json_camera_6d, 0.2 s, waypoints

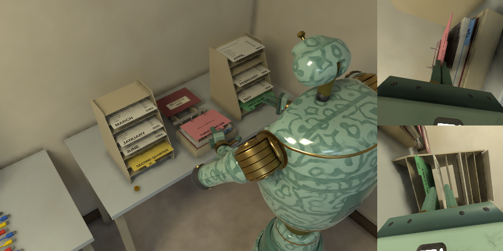R 390 -137 1752, -83 -34 45, -7 -73 -68, 22. L 117 21 1652, -25 -57 79, 14 78 61, 1. Base. Camera 2041, -6 -73 -69
{"right": {"position": [0.390, -0.137, 1.752], "rotation": [-0.558, 0.593, -0.580, -0.073, -0.732, -0.678], "gripper": 0.022}, "left": {"position": [0.117, 0.021, 1.652], "rotation": [0.959, -0.259, 0.114, 0.140, 0.783, 0.606], "gripper": 0.001}, "base": [0.000, 0.000, 0.000]}

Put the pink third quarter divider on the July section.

{"right": {"position": [0.390, -0.137, 1.752], "rotation": [-0.558, 0.594, -0.579, -0.074, -0.731, -0.678], "gripper": 0.022}, "left": {"position": [0.117, 0.022, 1.653], "rotation": [0.959, -0.259, 0.116, 0.138, 0.784, 0.605], "gripper": 0.012}, "base": [0.000, 0.000, 0.000]}
